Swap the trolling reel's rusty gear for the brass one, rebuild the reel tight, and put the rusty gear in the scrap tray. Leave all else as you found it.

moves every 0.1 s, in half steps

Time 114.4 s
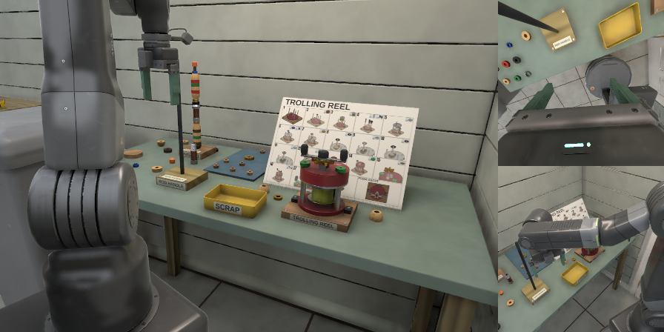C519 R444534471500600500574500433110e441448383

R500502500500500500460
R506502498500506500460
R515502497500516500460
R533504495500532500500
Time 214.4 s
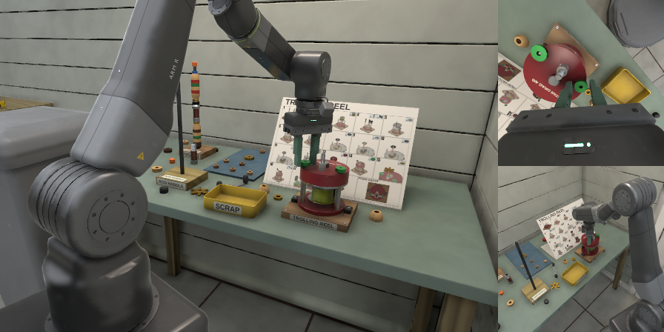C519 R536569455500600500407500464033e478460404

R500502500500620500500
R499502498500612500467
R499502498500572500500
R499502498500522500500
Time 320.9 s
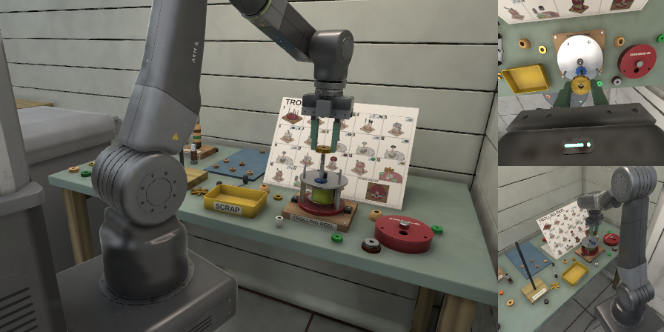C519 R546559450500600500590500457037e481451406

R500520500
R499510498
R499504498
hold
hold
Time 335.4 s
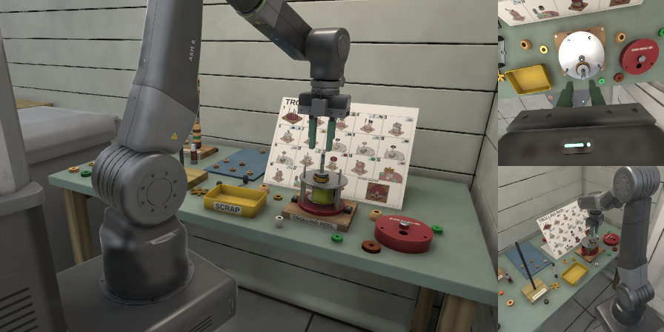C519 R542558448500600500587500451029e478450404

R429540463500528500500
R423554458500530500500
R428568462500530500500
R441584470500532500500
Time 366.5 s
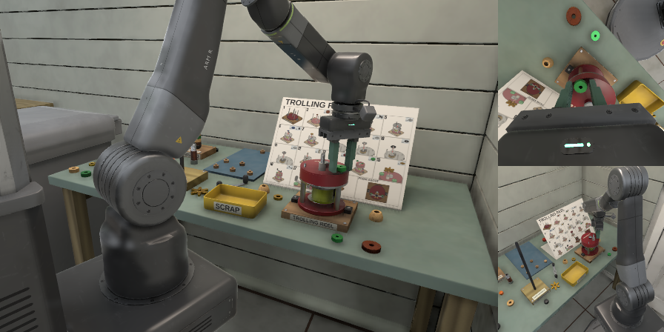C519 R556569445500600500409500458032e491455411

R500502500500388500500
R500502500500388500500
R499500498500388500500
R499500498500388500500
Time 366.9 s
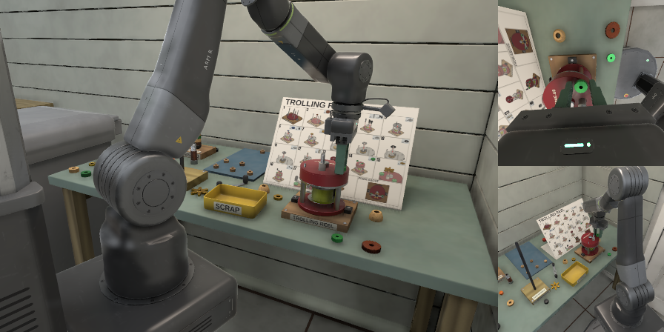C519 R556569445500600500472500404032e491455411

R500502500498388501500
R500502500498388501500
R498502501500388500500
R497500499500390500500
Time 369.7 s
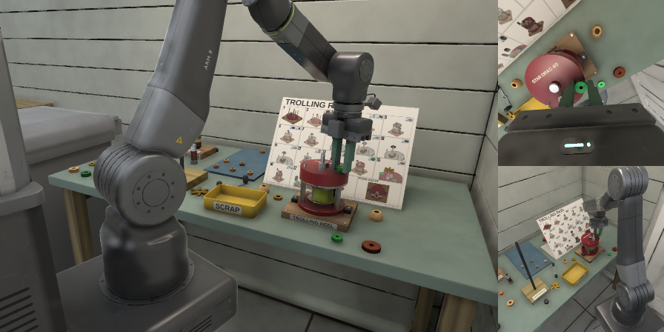C519 R557569445500600500549500413024e491455411

R497502499500612500500
R497502499500612500500
R497502499500612500500
R497502499500612500500
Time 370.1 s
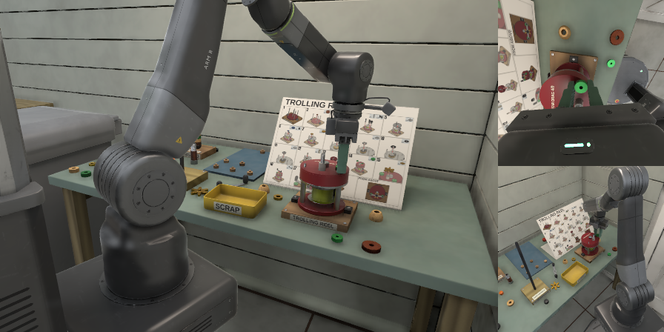C519 R557569445500600500468500405024e491455411

R496502501500612500500
R496502501500612500500
R497502502500614500500
R497502502500614500500
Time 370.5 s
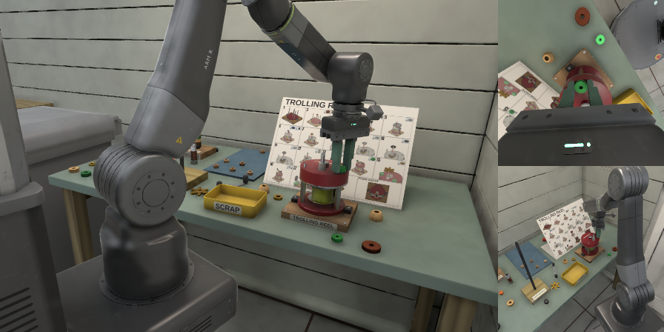C519 R557569445500600500407500462024e491455411

R497502502500612500500
R498502501500612500500
R498502501500612500500
R498502501502604499510
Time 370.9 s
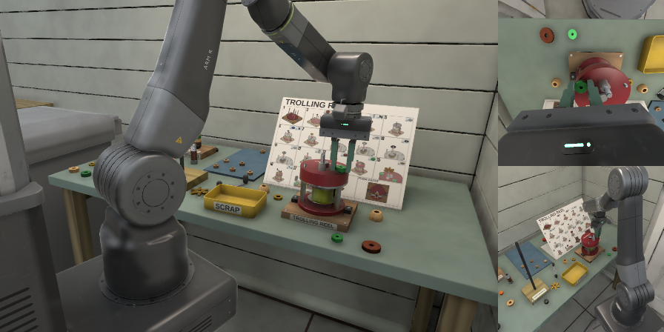C519 R556569445500600500410500543024e491455411

R499502503502566499509
hold
hold
hold
hold
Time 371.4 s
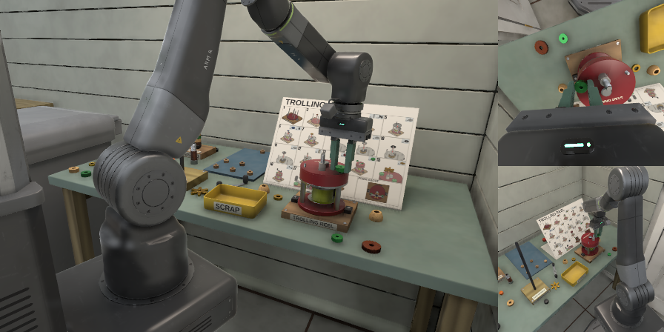C519 R556569445500600500420500560024e491455411

hold
hold
hold
hold
R499502498500454500500
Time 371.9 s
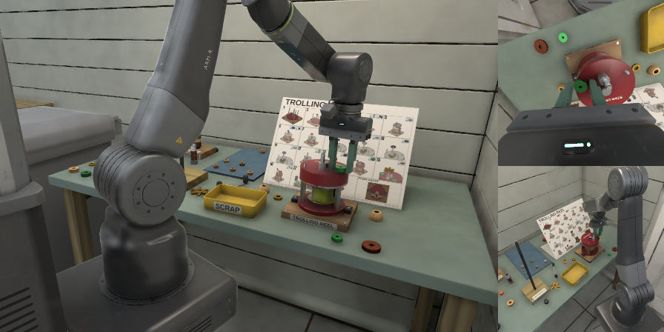C519 R556569446500600500420500560033e491455411

R499502498500408500500
R499500498500390500500
R499500498500388500500
R500502500498388501500
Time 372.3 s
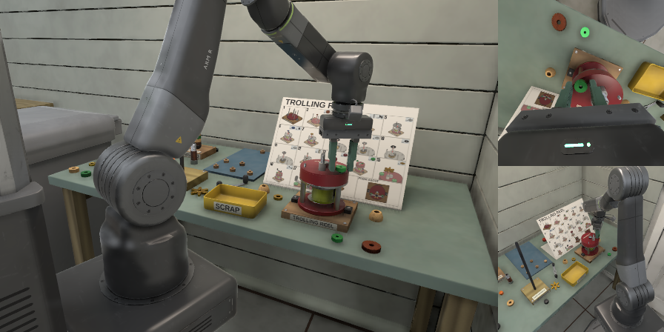C519 R556569445500600500401500488033e491455411

R498502501498388501500
R498502501500388500500
R499500498500388500500
R499502498500388500500
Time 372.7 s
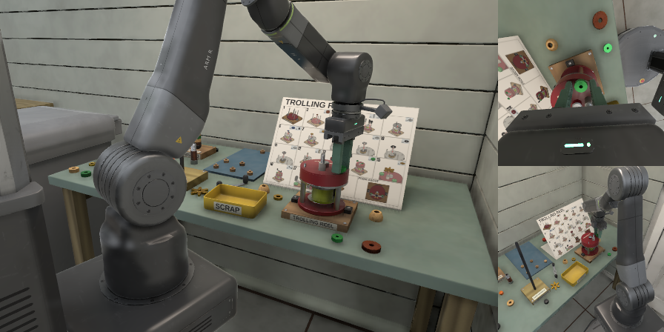C519 R556569445500600500443500418033e491455411

R500502500500388500500
R500502500500388500500
R500502500500388500500
R499502498500388500500
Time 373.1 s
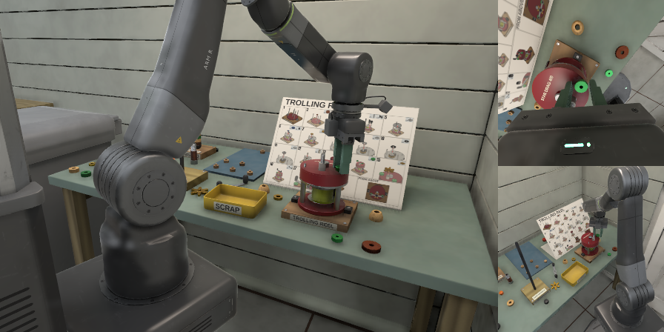C519 R556569445500600500524500403033e491455411

R499502498500388500500
R499500498500388500500
R500500500500390500500
R498502501500390500500
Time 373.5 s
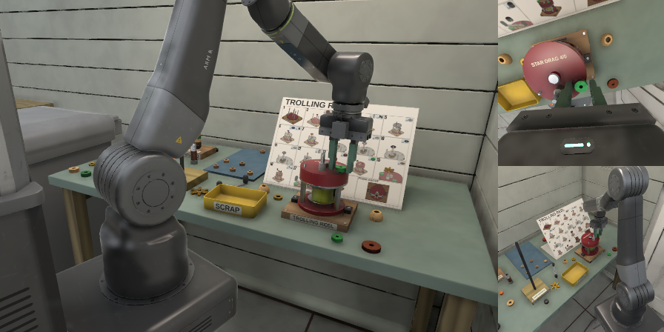C519 R556569445500600500588500453033e491455411

R498502501500388500500
R499502498499388498500
R499502498499388498500
R500502500500388500500
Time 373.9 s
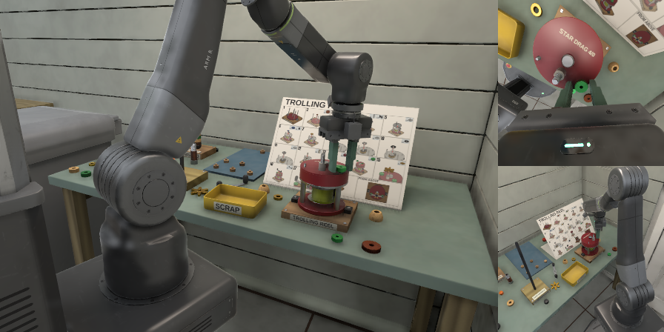C519 R556569445500600500594500534033e491455411

R500500500500388500500
R500500500500388500500
R497502499500396500467
R499502498500432500500
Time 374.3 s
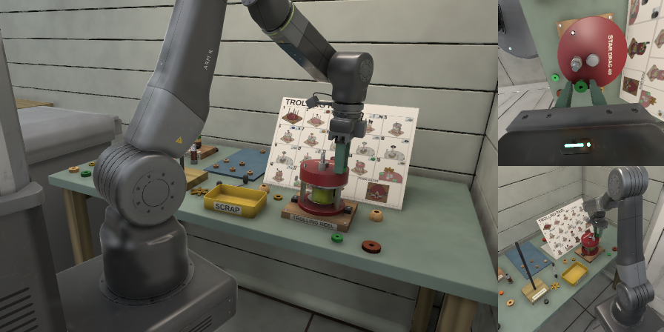C519 R556569445500600500547500588033e491455411

R500502500500480500500
R500502500500540500500
R500502500500588500500
R500502500500608500500
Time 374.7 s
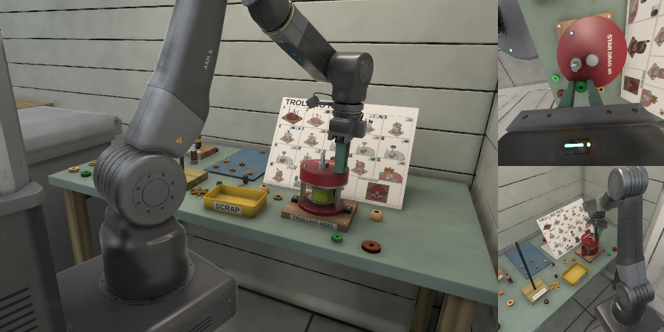C519 R556569445500600500558500582024e491455411

R499502498500612500500
R499502498500612500500
R499502498500612500500
R499502498500612500500
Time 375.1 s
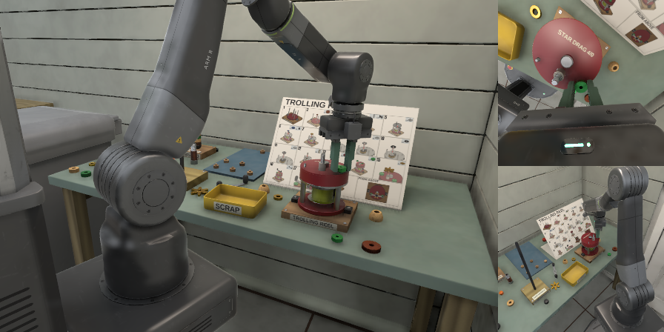C519 R556569445500600500599500511024e491455411

R499502498500614500500
R499502498500614500500
R497502499500612500500
R497502499500612500500
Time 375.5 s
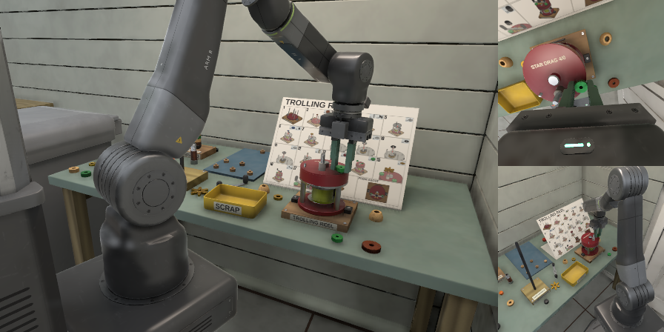C519 R557569445500600500574500433024e491455411

R497502499500612500500
R497502499500612500500
R497502499500612500500
R497502499500612500500
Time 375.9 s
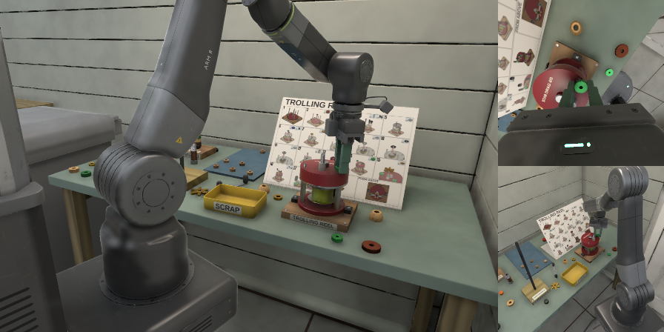C519 R557569445500600500499500400024e491455411

R497502499500612500500
R497502499500614500500
R497502499500614500500
R497502499500612500500
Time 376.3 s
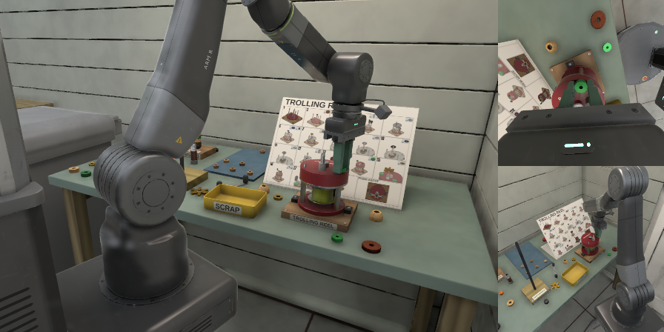C519 R557569445500600500424500435024e491455411

R498502501500612500500
R498502501501612502500
R498502501501612502500
R498502501501612502500
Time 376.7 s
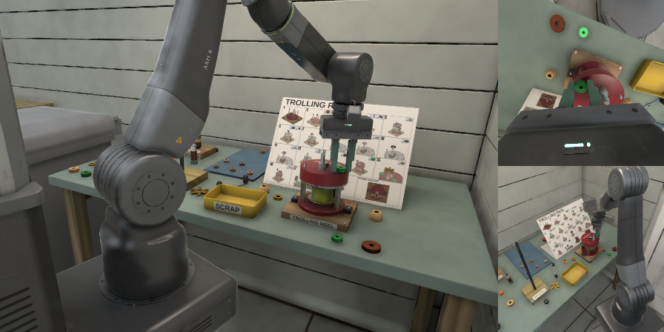C519 R556569445500600500401500513024e491455411

R498502501500606500510
R498502501500566500509
hold
R498502501501504502500
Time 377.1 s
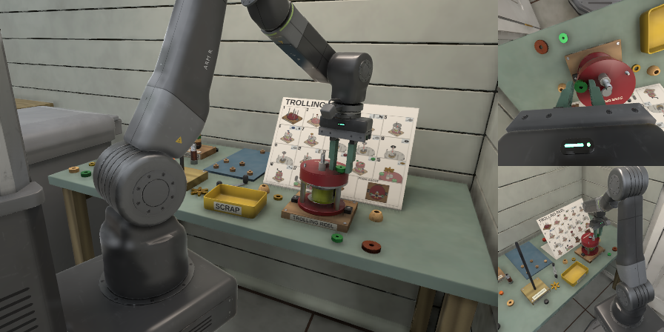C519 R556569445500600500420500560033e491455411

hold
hold
hold
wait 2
R500502500499452498500
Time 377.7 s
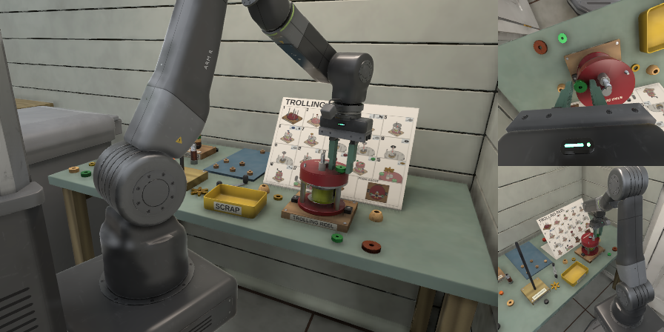C519 R556570445500600500420500560033e491455411

R500502500499406498500
R499502498500390500500
R499500498500388500500
R499500498500388500500
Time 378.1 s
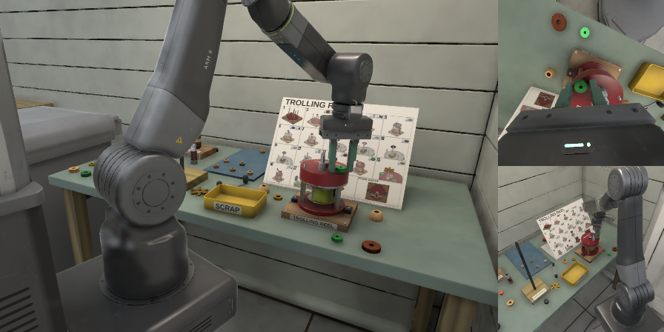C519 R556570445500600500400500499033e491455411

R500502500500388500500
R500502500500388500500
R500502500500388500500
R497502499498388501500
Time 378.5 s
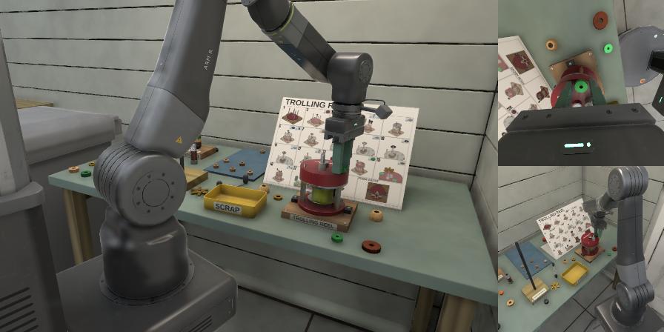C519 R556569445500600500443501418033e491455411

R499502498498388501500
R500502500500388500500
R500500500500388500500
R497500499500388500500
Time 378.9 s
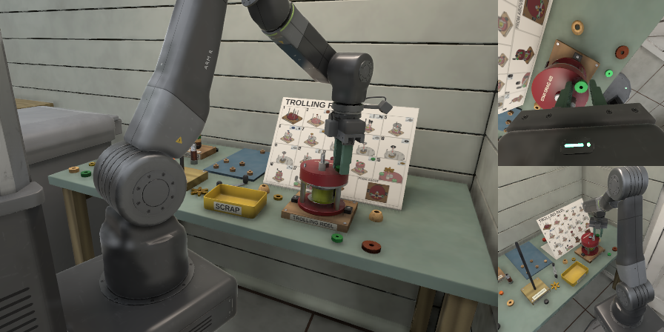C519 R556570445500600500524500403033e491455411

R499502498500390500500
R500502500500390500500
R500502500500388500500
R499502498500388500500
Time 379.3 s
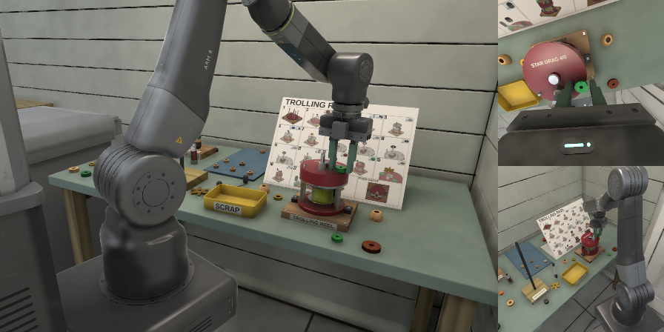C519 R556569445500600500588500453033e491455411

R499502498500388500500
R500500500500388500500
R500500500500388500500
R500502500500388500500
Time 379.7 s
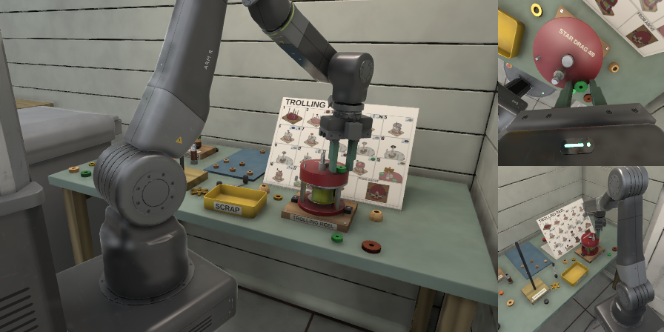C519 R556569445500600500597500524033e491455411

R498502501500388500500
R497502499500388500500
R499502498500396500467
R500502500502432499500
